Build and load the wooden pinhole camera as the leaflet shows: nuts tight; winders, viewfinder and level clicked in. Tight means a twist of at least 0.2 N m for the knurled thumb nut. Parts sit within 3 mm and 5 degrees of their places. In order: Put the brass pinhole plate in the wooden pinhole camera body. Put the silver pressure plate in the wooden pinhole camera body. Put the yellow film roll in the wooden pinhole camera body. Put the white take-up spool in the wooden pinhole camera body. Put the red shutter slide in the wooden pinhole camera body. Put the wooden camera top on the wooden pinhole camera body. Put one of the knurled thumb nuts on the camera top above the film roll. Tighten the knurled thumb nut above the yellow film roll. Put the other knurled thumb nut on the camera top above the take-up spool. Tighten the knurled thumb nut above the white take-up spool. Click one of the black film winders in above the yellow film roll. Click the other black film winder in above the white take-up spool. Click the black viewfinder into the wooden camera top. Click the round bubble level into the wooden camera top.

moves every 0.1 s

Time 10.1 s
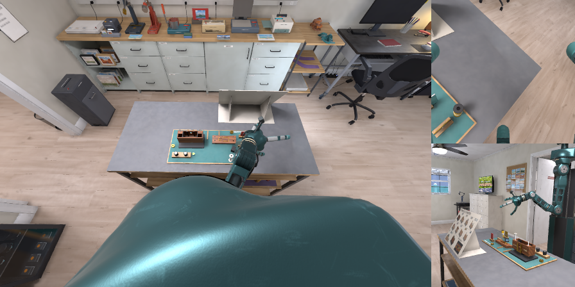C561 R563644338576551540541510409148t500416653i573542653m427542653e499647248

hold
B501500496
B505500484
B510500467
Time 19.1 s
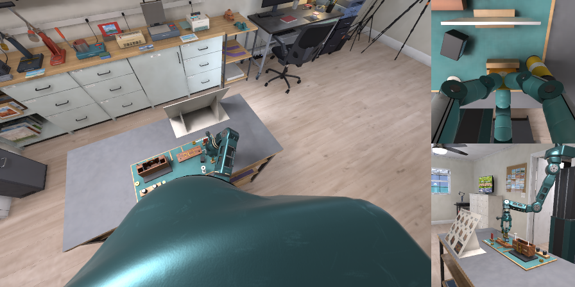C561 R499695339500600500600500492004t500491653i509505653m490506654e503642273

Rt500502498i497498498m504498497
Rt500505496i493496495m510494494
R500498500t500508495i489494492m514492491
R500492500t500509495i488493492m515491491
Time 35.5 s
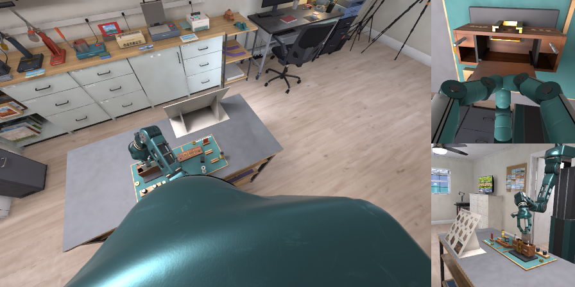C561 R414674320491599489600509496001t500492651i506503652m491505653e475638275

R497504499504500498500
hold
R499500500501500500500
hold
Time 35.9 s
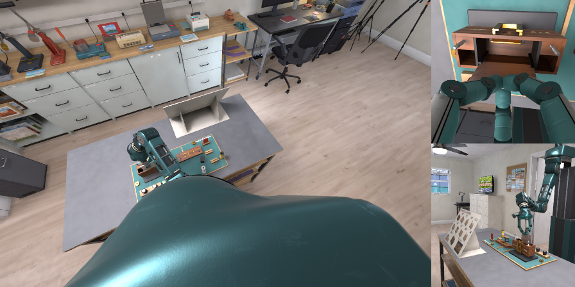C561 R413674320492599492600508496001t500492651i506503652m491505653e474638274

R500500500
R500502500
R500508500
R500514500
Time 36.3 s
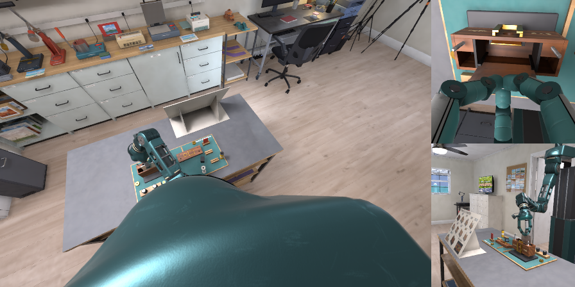C561 R413677320492599492600508496001t500492651i506503652m491505653e474639274

R501517499
R500517500
R500516500
R500512500
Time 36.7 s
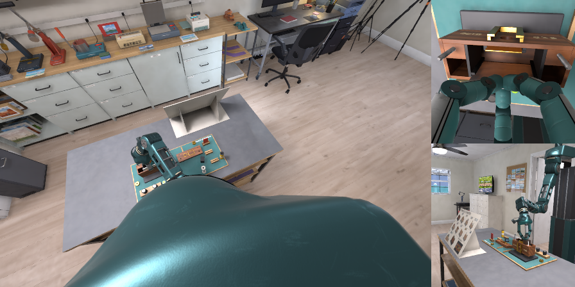C561 R413683320492599492600508496001t500492651i506503652m491505653e475639273

R500506500
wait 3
R500499500t500506496i491495493m513493492
Rt500499499i499499497m505497496
Rt500493501i506504500m497502499
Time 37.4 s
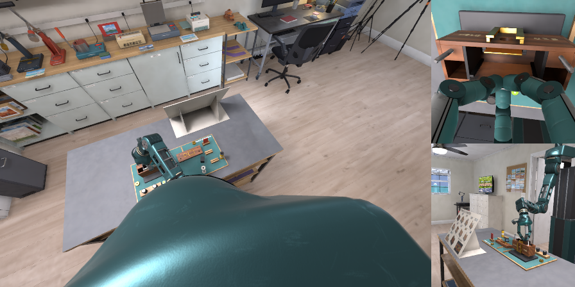C561 R413684320491599492600508496002t500491651i507504651m490506653e476640272

Rt500492502i508504501m495503500
Rt500492502i508505502
Rt500496501
Rt500499500i502501500
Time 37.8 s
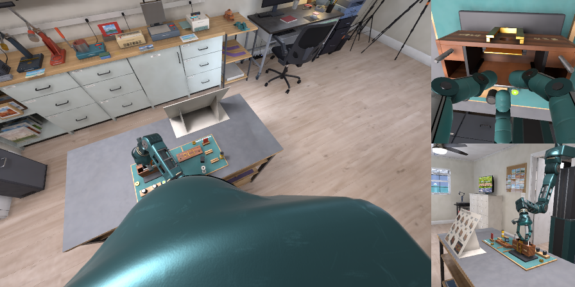C561 R413684320491599492600508496017t500483653i515509653m486508653e476640272

R501498500
R502492501501502502500i499499500
R507485502504504505500
R519486505510508510500
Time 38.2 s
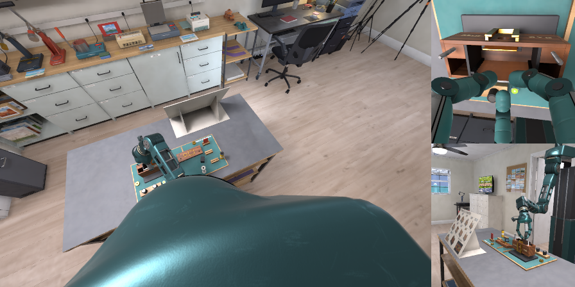C561 R415680321486599497599513493017t500483652i514508652m485508653e478640271

R533490508516511515500t500497500i503501500m498501500
R547495510520513517500t500492500i508504500m493504500
R554496512522514517500t500490500i509505500m491505500
R557497513522515513500
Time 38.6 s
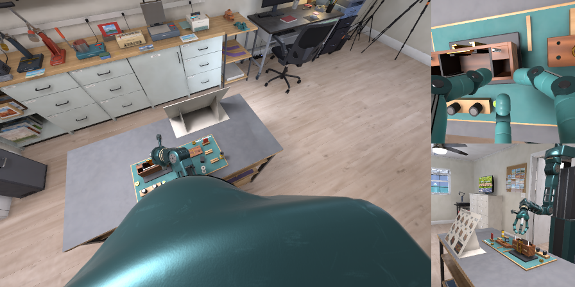C561 R433677326466590528590540483032t500475652i521512652m479512653e493647252

R557498513520516510500
R557500513517515506500i502501500
R557501513514515502500
R557501513510516499500
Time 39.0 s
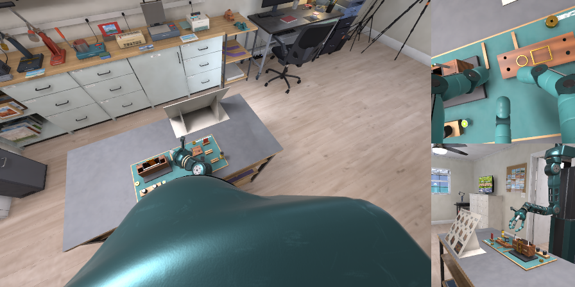C561 R456677332468578553582551475038t500473652i524514652m476514653e499646233

R557501512506516497500
R557501513500516495500
R557503514494516493500
R556505515487515492500
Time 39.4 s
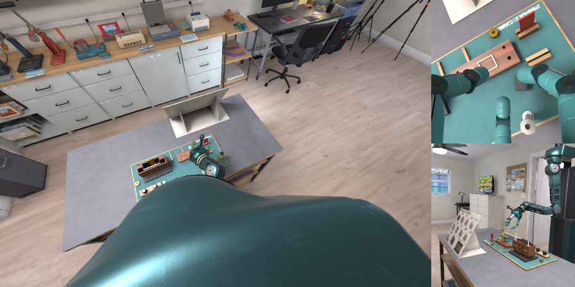C561 R480677338485581557578545456038t500473652i524514652m476514653e496646231

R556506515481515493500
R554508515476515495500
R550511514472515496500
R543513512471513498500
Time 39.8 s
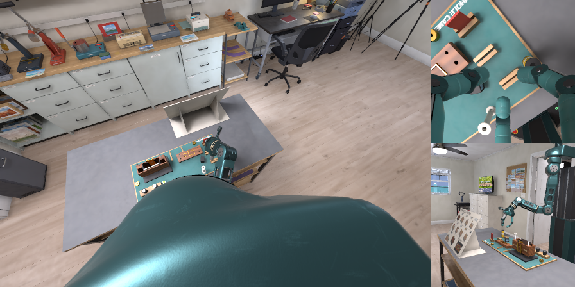C561 R501682343500596527569520430038t500473652i524514652m476514653e498647249

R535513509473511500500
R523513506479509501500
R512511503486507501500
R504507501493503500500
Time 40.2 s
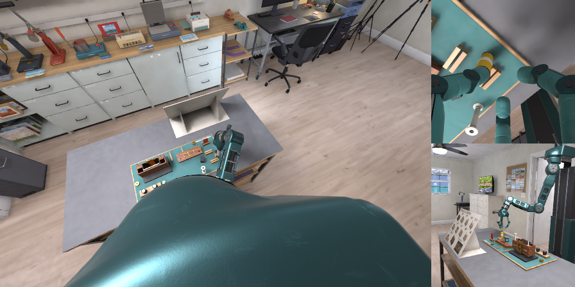C561 R510687344500600500560501420038t500473652i524514652m476514653e503644267

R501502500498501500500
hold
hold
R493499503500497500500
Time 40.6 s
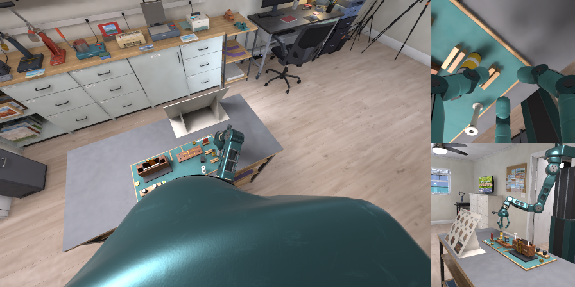C561 R510687344500600500560500420038t500473652i524514652m476514653e503644268

R485498507500493500500
R477499510500491500500
R474500510500490500500
R477501509500491500500
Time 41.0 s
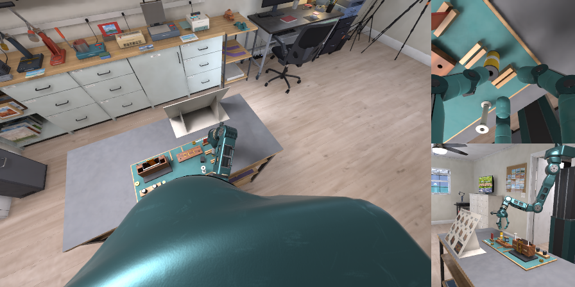C561 R500687348500600500570500428038t500473652i524514652m476514653e502643271

R484502506500493500500
R492502503
hold
hold
hold
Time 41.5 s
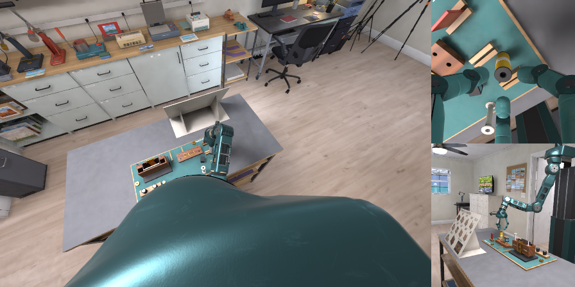C561 R497687349500600500573500431038t500473652i524514652m476514653e501642273

R500508499
R500516500
R500518500
R500515500t500503500i498499500m503498500
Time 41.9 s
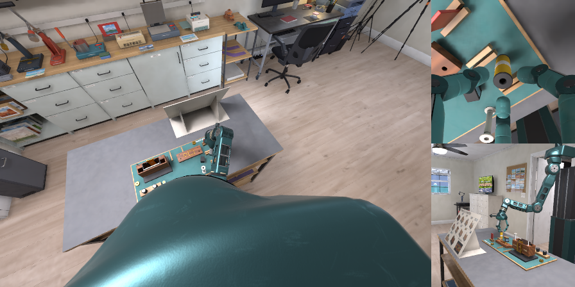C561 R497692349500600499573500431038t500473652i524514652m476514653e501642272

R500510499t500505500i496497500m505497500
R500505500t500505500
Rt500505500i496497500m505497500
Rt500505500i496497500m505497500
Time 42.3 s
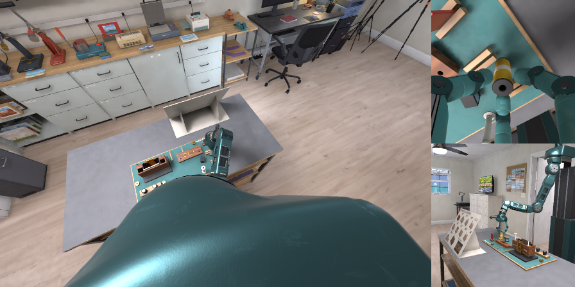C561 R497695349500600500573500431028t500478652i520511653m481511653e501642272

Rt500505500i496497500m505497500
Rt500505500i495497500m505497500
Rt500499500i495497500m501499499
R500499500t500503498i496498498m506497497
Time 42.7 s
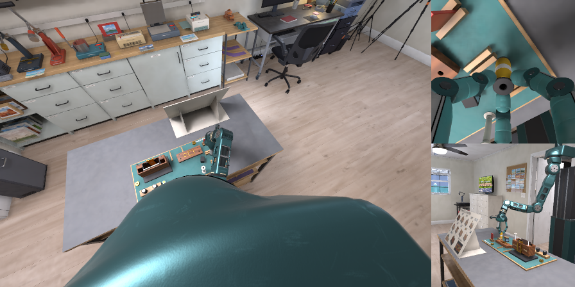C561 R497695349500600500573500431021t500481653i516509653m484509654e501642272

R500495500t500508496i492495495m511494494
R500491500t500511495i489494493m514492493
R500490500t500508496i492495495m511493494
R500492500t500508497
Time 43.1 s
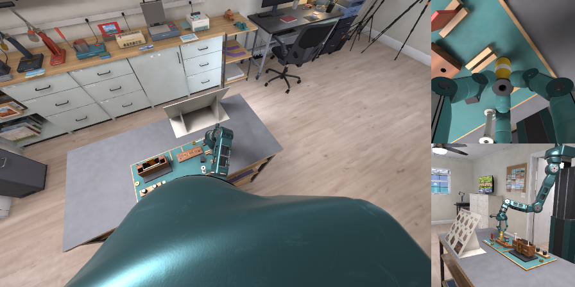C561 R497692349500600500573500431018t500482652i515508652m485509653e501642272

R500495500
hold
hold
hold
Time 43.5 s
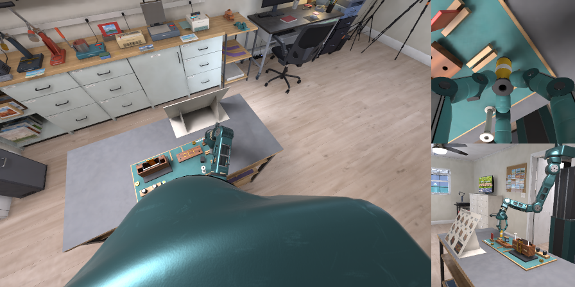C561 R497691349500600500573500431018t500482652i515509652m485509653e501642272

R498489498504498500500
R495477496509497500500
R488468491516495500500
R480465487523492500500t500509496i491495496m511492494
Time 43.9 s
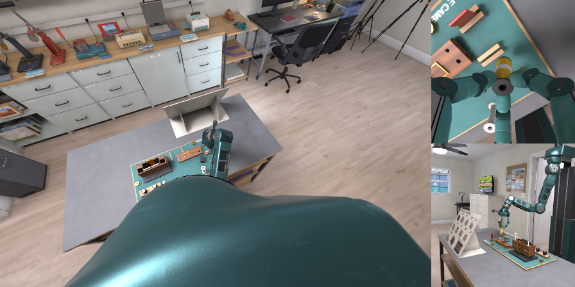C561 R494681347499599516576511436018t500482652i515509652m485509653e500644266

R472467483527490501500t500510495i490494495m513491493
R466472480528490503500t500511495i489493494m514491492
R460478479526489504500m514490492
R455483479524487505500m514490492
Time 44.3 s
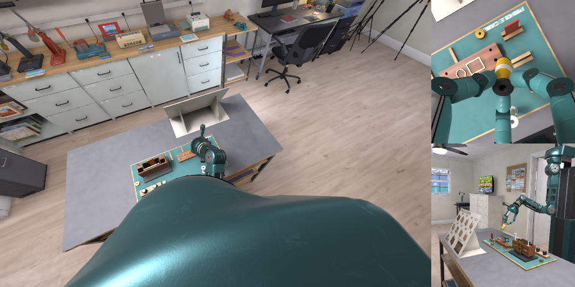C561 R479670341491586551583535457018t500483652i515509652m485509653e497647244

R452488480518486506500i489493494m514490492
R450493482510486506500m514490492
R448497486501486503500m514490492
R446499489493485500500m514490492
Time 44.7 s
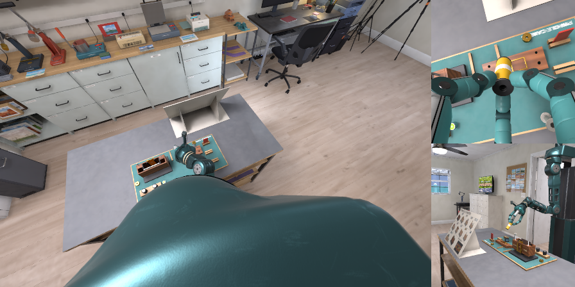C560 R458667334475579556588543478018t500483652i515509651m485509653e498646234

R445501492486485496500m514490492
R446502494480486492500m514490492
R450503496477488488500m514490492
R455503497476489486500m514490492
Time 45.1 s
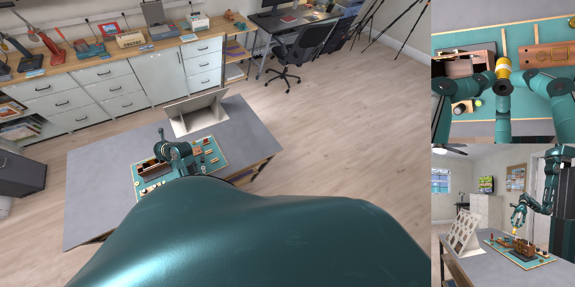C561 R437668330479594528596526486018t500483652i515509651m485509653e493646253

R462504498477490485500m514490492
R470504499479492485500m514490492
R480503499484493488500m514490492
R489503499490495492500m514490492
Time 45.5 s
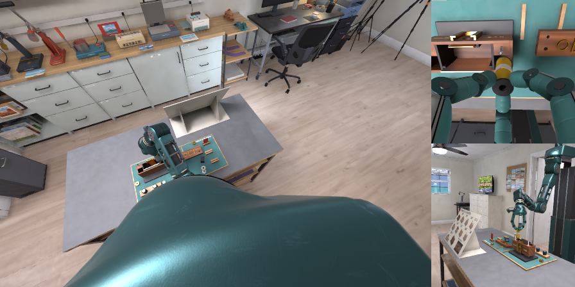C561 R427670328497600501600503493018t500483652i515509651m485509653e479640274

R496502499495497496500t500509496i491494496m512491493
Rt500508497i493496497m509492495
R501500500500500501500m509492495
R500500500m509492495
